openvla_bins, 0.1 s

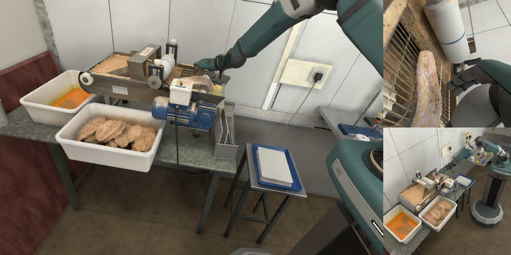R 64 -236 970, 2 33 94, -81 -55 21, 92, tips 15 -7 125, 21 101 125, 4 100 126. Base. Camera 1465, 12 -79 -60

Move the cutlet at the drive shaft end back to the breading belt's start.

128 133 133 138 127 132 246 128 128 128 128 128 128 128 128 128 128 128 128
